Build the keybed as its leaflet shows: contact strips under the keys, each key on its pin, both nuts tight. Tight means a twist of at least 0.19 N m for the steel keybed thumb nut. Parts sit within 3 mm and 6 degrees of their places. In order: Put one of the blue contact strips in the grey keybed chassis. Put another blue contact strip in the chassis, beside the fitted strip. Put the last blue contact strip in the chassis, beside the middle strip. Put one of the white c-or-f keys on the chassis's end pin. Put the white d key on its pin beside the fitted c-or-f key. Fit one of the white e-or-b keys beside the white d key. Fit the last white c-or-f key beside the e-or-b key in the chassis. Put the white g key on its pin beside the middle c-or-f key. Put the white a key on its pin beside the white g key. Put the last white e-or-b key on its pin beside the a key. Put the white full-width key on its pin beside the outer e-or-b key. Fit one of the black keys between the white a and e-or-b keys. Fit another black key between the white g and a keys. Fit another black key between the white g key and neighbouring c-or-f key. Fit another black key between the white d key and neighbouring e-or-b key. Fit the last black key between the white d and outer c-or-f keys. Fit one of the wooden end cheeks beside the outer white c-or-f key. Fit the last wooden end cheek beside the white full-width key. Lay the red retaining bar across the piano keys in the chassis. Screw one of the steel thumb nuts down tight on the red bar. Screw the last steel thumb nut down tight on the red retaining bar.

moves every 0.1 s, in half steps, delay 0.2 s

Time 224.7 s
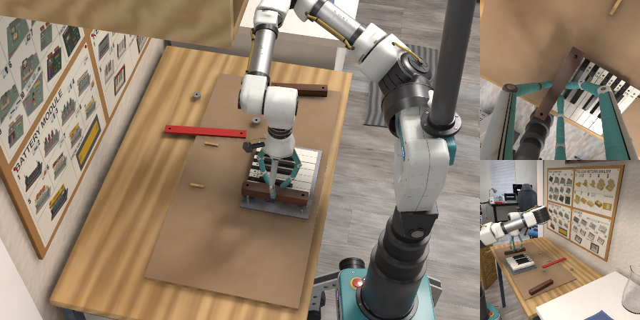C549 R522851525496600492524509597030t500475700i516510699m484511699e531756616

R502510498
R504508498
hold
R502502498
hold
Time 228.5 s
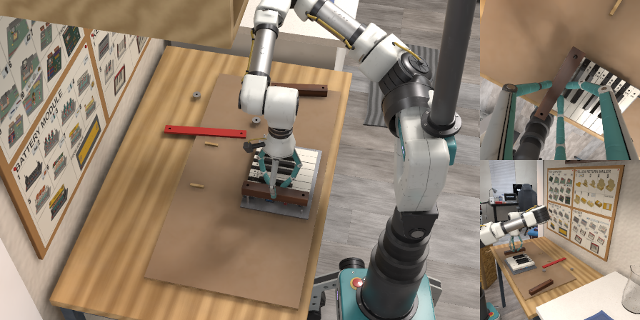C549 R523850525497600492524509597030t500475699i516510698m484511698e531755616

R502506498
R502508498
R502510498
R502510498
R502508498
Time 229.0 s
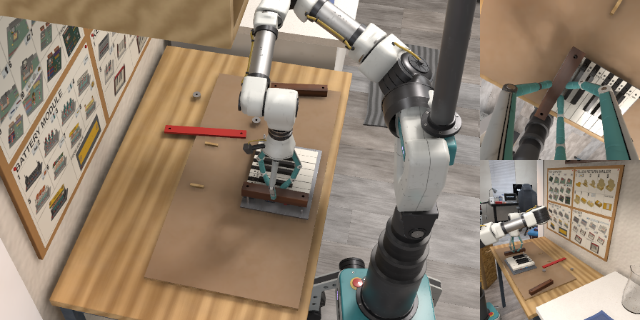C549 R522852525497600492524509597030t500475699i516510698m484511698e531756616

hold
hold
R502498498500500502500
hold
hold
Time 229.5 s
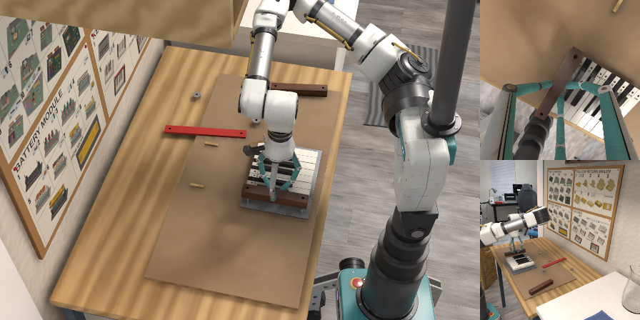C549 R522853525497600492524509597030t500475699i516510698m484511698e530757616

R502502498
R502506498
R504508498
R502506498
R502506498
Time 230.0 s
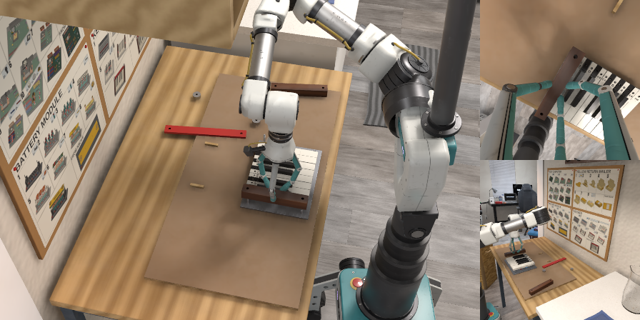C549 R522855525497600491524509597030t500475699i516510698m484511698e530757616

R502508498
R502512498
R502518498
R502520498
R502522498
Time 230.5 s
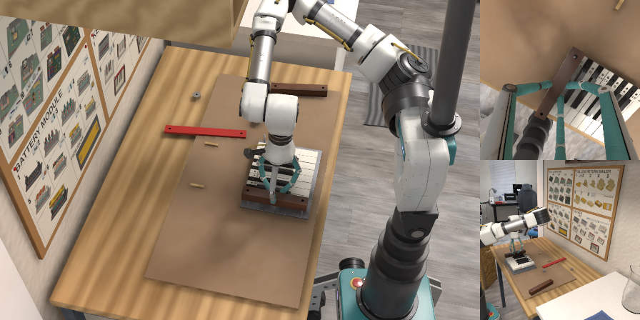C549 R522857525497600492524509597030t500475699i516510698m484511698e529759615

R502516498e498506498
R502510498t500511497i500494499m501494499
Rt500504499i500498500m500498500
Rt500499500i501500500m499500500
Rt500499500i501500500m498501500
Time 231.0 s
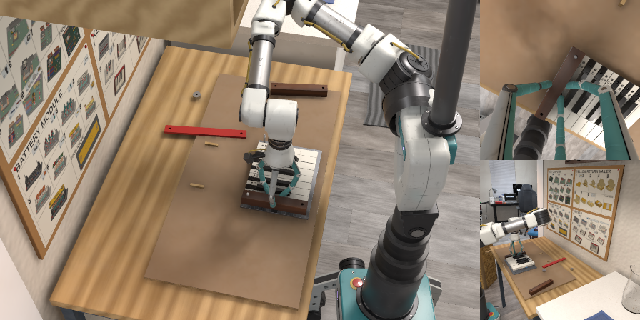C549 R522861525497600492524509597031t500474700i516511698m484511698e528760614

Rt500499500i502501500m497501500
Rt500498500i503501500
Rt500497500i504502500m495502501
Rt500498500m495503501
hold
